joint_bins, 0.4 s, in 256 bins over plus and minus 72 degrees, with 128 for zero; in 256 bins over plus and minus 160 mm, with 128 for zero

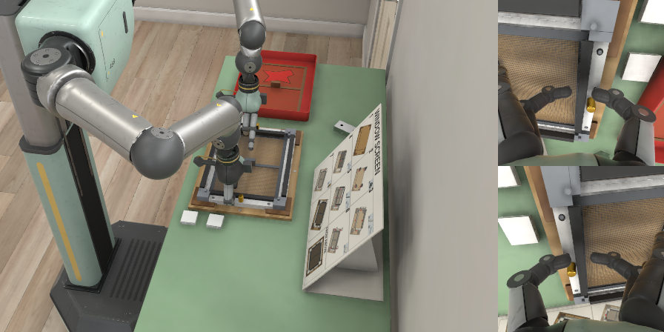R joints 90 38 -110 116 -65 -10 75, 453 -137 876, 6 10 -99, 0 99 10, 25, tips 0 -22 129, 23 99 132, 0 20 131, -23 97 133. L joints 90 37 -109 114 -66 -7 75, 450 132 875, 1 -11 -99, 0 99 -11, 26, tips 0 24 129, 23 -99 132, 0 -20 131, -23 -99 132. Torso joints 769. Base. Camera 670 -1199 2025, -12 71 -69, 99 16 0

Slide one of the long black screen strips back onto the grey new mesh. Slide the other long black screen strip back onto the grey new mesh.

137 124 131 126 123 140 116 51 128 128 128 128 128 128 128 128 128 128 129 127 137 125 131 134 122 136 123 48 128 127 128 128 128 128 128 128 128 128 127 128 127 128 128 128
